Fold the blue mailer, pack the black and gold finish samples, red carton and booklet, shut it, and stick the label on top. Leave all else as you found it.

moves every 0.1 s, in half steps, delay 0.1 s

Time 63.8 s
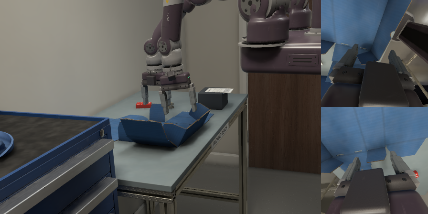C516 R487611643500600500409500542091e534506628 L513604587512599494592486462092e521482573

R499538498 L508596503501506497500
L504578498
L504550498
L504528498
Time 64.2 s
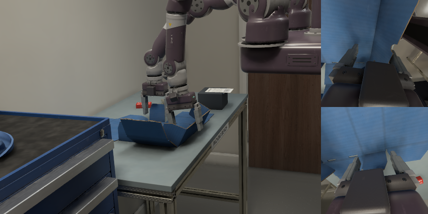C516 R487618643500600500409500542091e534511628 L515622587514599493589484458092e519498577

hold
hold
hold
R515498495 L502512499
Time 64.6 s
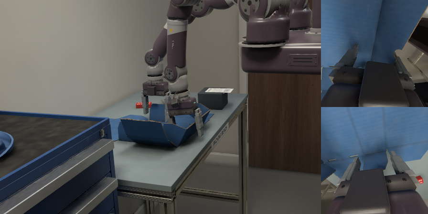C516 R487617643500600500409499542091e534511628 L515624588513599494590486458091e519499577

R530496489 L502520499
R524490490 L504520498
R519488493
R521484492498500496500
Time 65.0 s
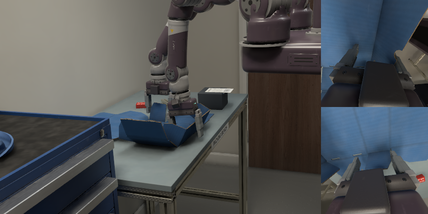C516 R490615641498600501409498542092e534505627 L515625588511599495590488458090e519499577

R526480489497500495500
R531476485496500491500
R534476483493500486500
R495504503501500502500 L500500500500500500500
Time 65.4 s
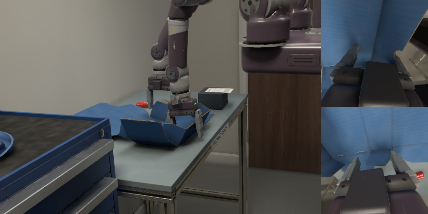C516 R494610640500600500409500542092e535498627 L515625588510599495590489458090e520499577

hold
hold
hold
hold
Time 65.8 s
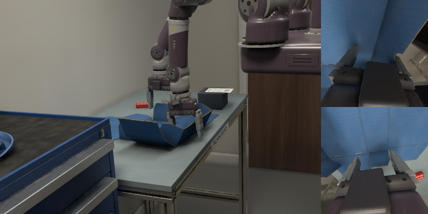C516 R492612641498600501409498542091e535500627 L515624588509599495590490458091e520499577

R502480499 L504488498
R502464499 L502472499
R509454496 L499438503503500505500
R518450491499500498500 L501410506505500511500
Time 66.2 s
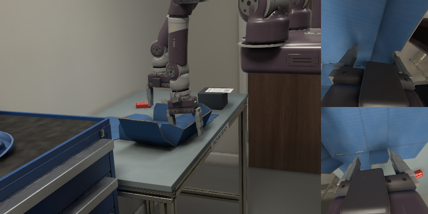C516 R493607641498600501409498542091e536494627 L515620588509599495590489458092e521492576

R531444485 L501408506505500511500
R536448482498500496500 L501426506504500509500
R525468488 L501458502503500505500
R509490496 L500486500
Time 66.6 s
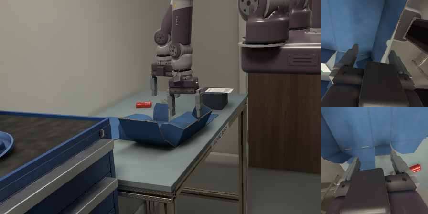C516 R499596638499600500409499542091e540483625 L514603590502600500590499457092e526477573

hold
hold
hold
hold
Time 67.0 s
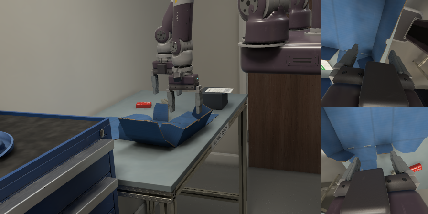C516 R499596638500600500409500542091e540483625 L514602590502600500590498457092e526477573

R505496496 L504498498
R505496496 L504496498
hold
hold
